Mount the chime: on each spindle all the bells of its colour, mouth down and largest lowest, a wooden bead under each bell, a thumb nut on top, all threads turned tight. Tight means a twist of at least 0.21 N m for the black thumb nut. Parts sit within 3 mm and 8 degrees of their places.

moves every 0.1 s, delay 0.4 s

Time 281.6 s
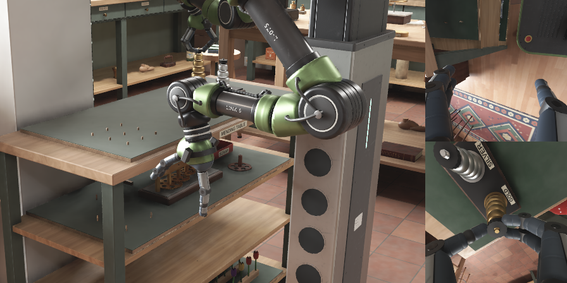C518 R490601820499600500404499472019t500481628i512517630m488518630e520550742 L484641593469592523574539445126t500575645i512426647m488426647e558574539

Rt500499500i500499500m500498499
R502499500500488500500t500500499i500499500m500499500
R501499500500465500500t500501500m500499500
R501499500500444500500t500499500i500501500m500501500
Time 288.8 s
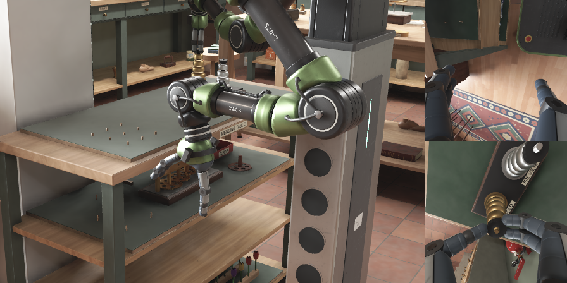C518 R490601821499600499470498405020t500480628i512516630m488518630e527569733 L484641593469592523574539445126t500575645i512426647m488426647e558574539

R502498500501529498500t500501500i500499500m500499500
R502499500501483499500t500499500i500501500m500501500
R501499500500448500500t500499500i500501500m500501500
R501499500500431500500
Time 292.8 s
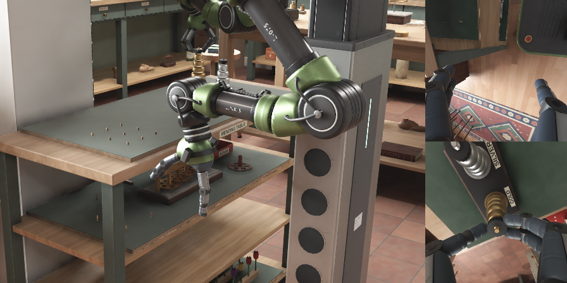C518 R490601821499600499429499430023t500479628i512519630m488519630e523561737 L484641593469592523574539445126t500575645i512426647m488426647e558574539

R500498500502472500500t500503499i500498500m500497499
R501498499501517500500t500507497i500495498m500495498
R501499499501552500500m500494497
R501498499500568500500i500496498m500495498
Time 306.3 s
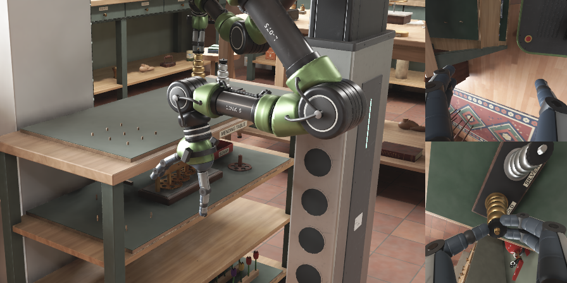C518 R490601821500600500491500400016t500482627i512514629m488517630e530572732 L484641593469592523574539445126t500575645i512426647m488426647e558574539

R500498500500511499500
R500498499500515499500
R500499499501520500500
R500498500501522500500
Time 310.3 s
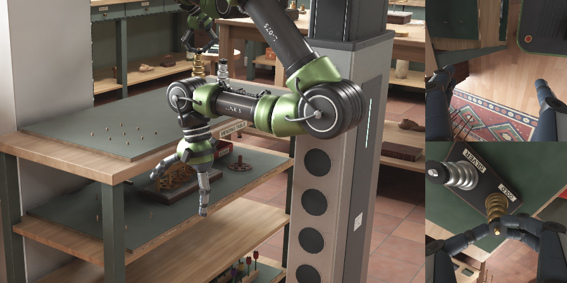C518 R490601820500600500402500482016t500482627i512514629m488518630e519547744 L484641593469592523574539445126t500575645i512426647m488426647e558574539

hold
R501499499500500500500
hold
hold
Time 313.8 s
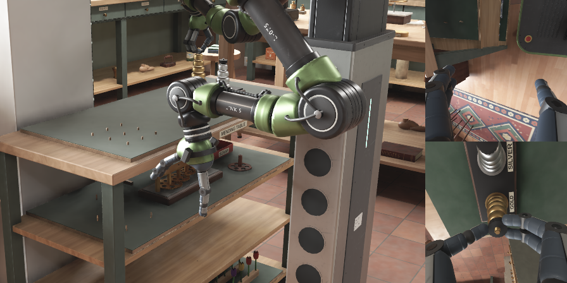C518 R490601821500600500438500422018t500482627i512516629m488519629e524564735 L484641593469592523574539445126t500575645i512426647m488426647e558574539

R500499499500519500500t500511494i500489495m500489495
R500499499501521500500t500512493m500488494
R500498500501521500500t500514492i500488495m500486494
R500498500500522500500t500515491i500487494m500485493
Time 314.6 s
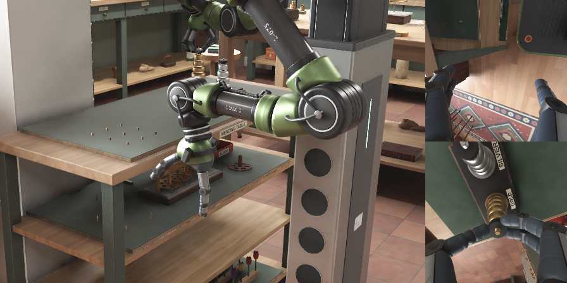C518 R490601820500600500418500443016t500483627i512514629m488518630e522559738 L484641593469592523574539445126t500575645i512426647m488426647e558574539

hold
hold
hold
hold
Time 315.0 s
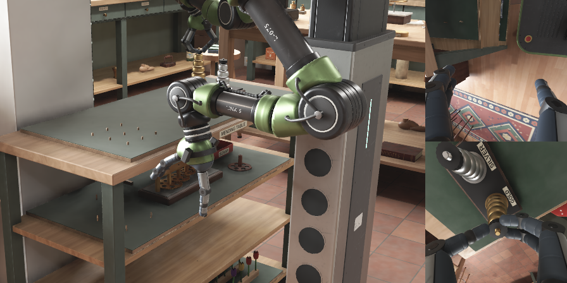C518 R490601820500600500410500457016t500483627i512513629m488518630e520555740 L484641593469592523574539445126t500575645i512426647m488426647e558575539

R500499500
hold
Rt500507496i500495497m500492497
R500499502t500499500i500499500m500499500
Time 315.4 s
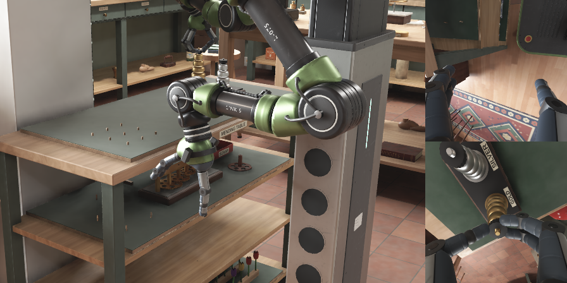C518 R490601820500600500412500452016t500483627i512513629m488518630e521556739 L484641593469592523574539445126t500575645i512426647m488426647e558574539

R500499503501499500500t500499500i500501500m500501500
R500499502501498500500t500499500i500501500m500501500
R500500502500487500500
R499500502500467500500
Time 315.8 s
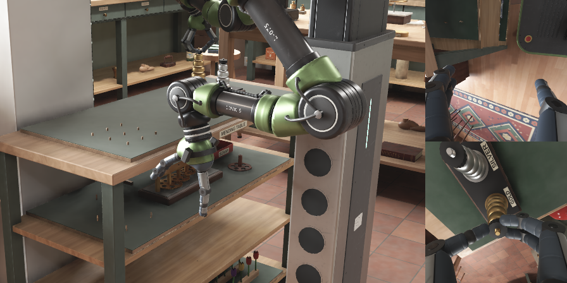C518 R490601820500600500412500452018t500482627i512514629m488519630e521556740 L484641593469592523574539445126t500575645i512426647m488426647e558574539

R499500502500460500500
R500499501501470500500i500499499
R500499500501484500500i500498499
Ri500497499
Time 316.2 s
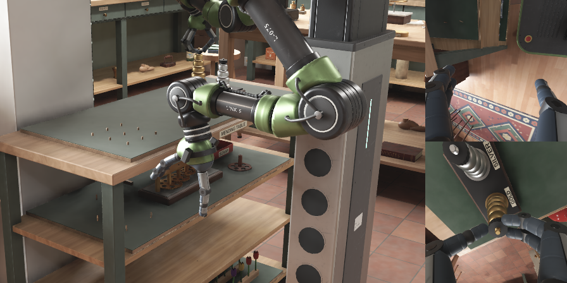C518 R490601820500600500419500441021t500480627i512516630m488520630e522559738 L484641593469592523574539445126t500575645i512426647m488426647e558575539

hold
Rt500501499i500496498
Ri500495498
hold
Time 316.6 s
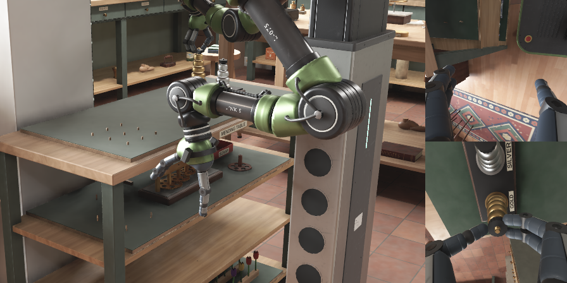C518 R490601821500600500437500422022t500480627i512518630m488520630e524564736 L484641593469592523574539445126t500575645i512426647m488426647e558575539

Ri500495498
R501499500i500494498
Rt500498501i500498500
Rt500497503i500500501m500495501
Ri500501501
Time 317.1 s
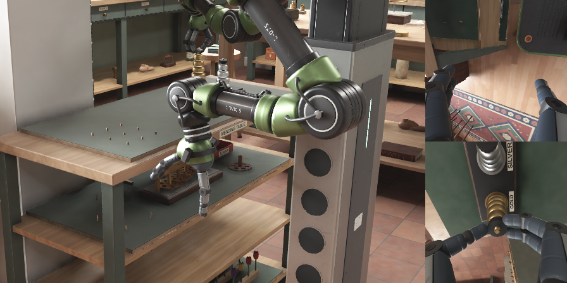C518 R490601821500600500438500422022t500480627i512517630m488520630e524564735 L484641593469592523574539445126t500575645i512426647m488426647e558574539

Rt500499501m500501500
Rt500508496i500493497m500495497
Rt500516490i500488494m500490493
Rt500518488i500484492m500486492
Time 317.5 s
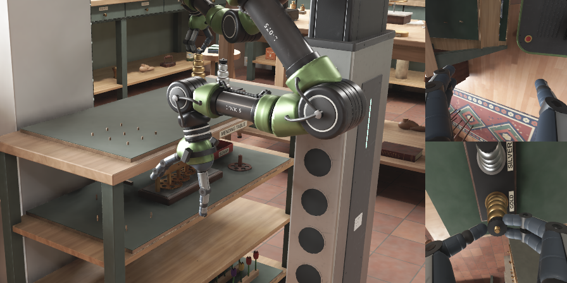C518 R490601821500600500438500422024t500478629i512518631m488518631e524564735 L484641593469592523574539445126t500575645i512426647m488426647e558574539

Rt500515491
Ri500484493m500486494
R501498499500504500500t500515492
R501499500500511500500
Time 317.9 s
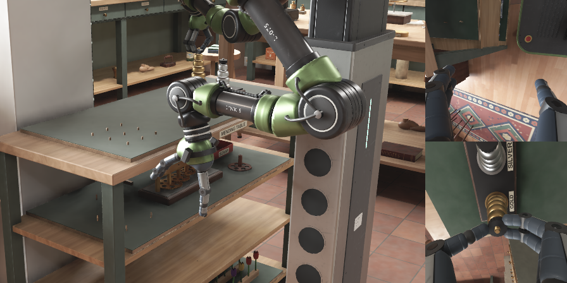C518 R490602821500600500438500422017t500483626i512517629m488517629e524564735 L484641593469592523574539445126t500575645i512426647m488426647e558574539

R501499500500517499500t500515491
R501499500500520499500
R501499499500522500500
R501499499500522500500
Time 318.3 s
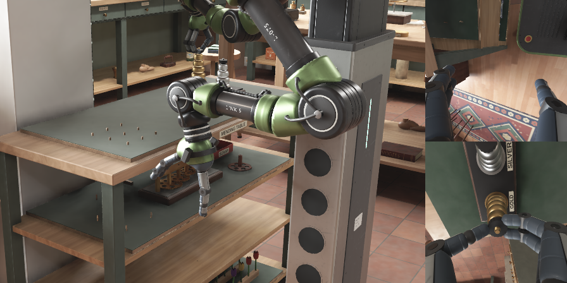C518 R490601821500600500435500424017t500483627i512516630m488517630e524563736 L484641593469592523574539445126t500575645i512426647m488426647e558574539

R501499499501520500500
R501499499500497500500
hold
R500499500500490500500
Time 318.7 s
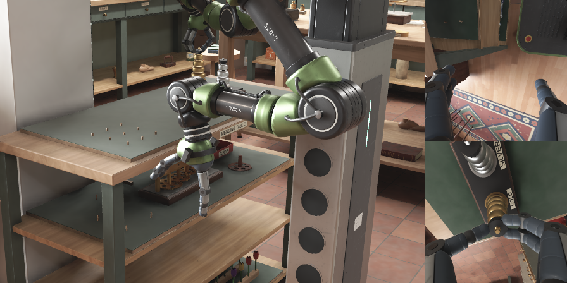C518 R490601821500600500420500440017t500482627i512516630m488517630e522558738 L484641593469592523574539445126t500575645i512426647m488426647e558574539

hold
hold
hold
hold
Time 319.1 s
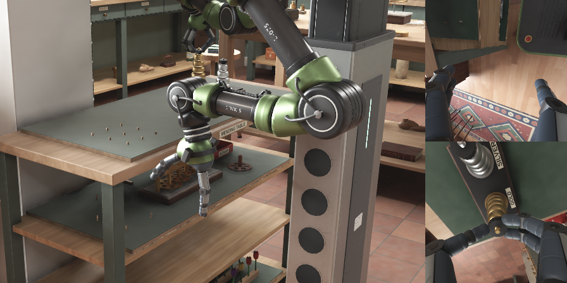C518 R490601821500600499421499439017t500482627i512516630m488517630e522559738 L484641593469592523574539445126t500575645i512426647m488426647e558574539

hold
hold
Rt500514492i500485492m500487493
hold
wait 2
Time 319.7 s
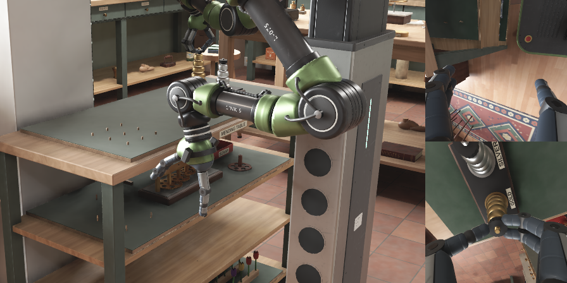C518 R490601821500600500422500438017t500482627i512516630m488517630e522559738 L484641593469592523574539445126t500575645i512426647m488426647e558574539

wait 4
Rt500510495i500489495m500491496
Rt500503499i500496499m500497499
Rt500499500i500501500m500501500
Rt500498500i500502500m500502500
Rt500497500i500503500m500503500
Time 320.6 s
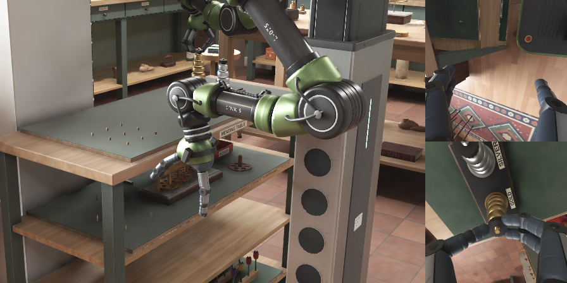C518 R490601821500600500422500438017t500482627i512516630m488517630e522559738 L484641593469592523574539445126t500575645i512426647m488426647e558574539

hold
hold
Rt500501499
Ri500501499
hold
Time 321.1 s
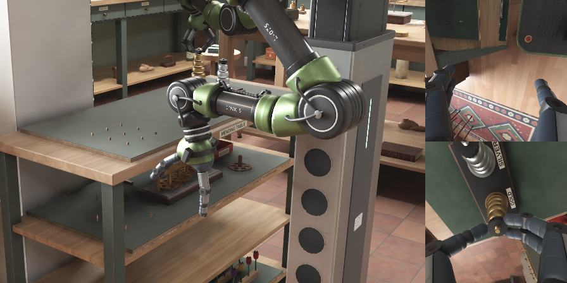C518 R490601821500600500422500438025t500478628i512520631m488520630e522559738 L484641593469592523574539445126t500575645i512426647m488426647e558574539

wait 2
R501496498i500499500
R502489497
R505481493
R514472484500496500500
R525465474500493500500t500499501i500502501m500501500
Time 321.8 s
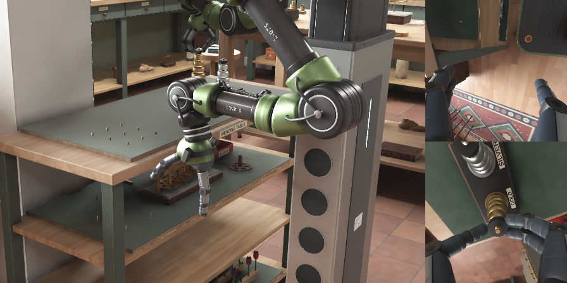C518 R490601821500600500422500438024t500479627i512521630m488521630e522559738 L484641593469592523574539445126t500575645i512426647m488426647e558574539

R538459466500489500500t500498502m500502500
R546458462500487500500t500497502
R550466462500487500500i500502500
R547477465500488499500i500501500
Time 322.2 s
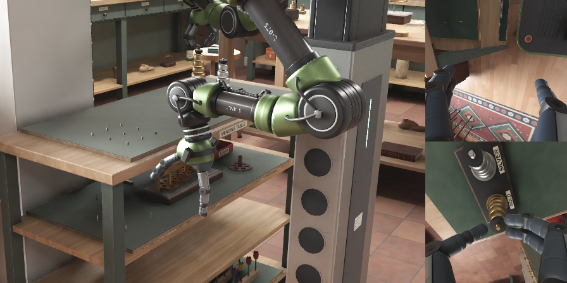C518 R493594817500600500424500435024t500479627i512520630m488521630e524563736 L484641593469592523574538445126t500575645i512426647m488426647e558574539

R538490472500492499500t500499501
R527499479500495499500
R516503487
hold
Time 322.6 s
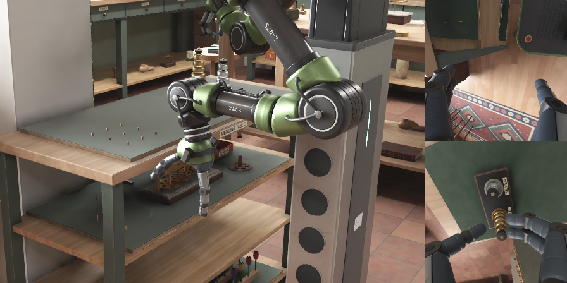C518 R509583806499600501433500426029t500477629i512523630m488523631e532574730 L485641593469592523574539445126t500575645i512426647m488426647e558574539

R503500497
hold
hold
hold
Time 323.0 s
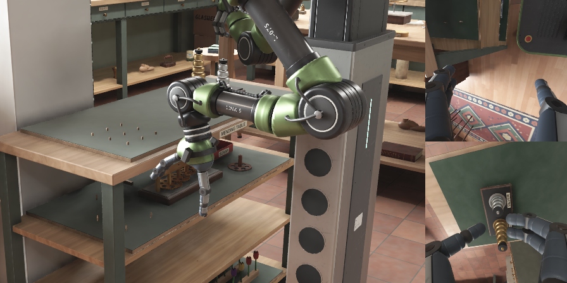C518 R516583801500600501436501423030t500476630i512523630m488523631e536579726 L484641593469592523574539445126t500575645i512426647m488426647e558575539

hold
hold
hold
hold
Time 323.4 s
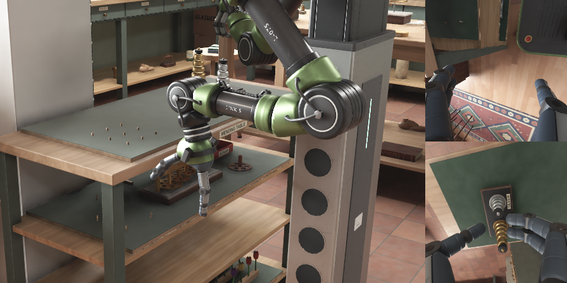C518 R516583801500600501437501423030t500476630i512523630m488523631e536579726 L484641593469592523574539445126t500575645i512426647m488426647e558575539

hold
hold
hold
hold
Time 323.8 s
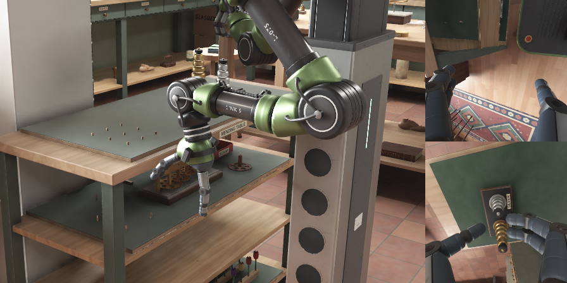C518 R516583801500600501436501423030t500476630i512523630m488523631e536579726 L484641593469592523574539445126t500575645i512426647m488426647e558575539

done
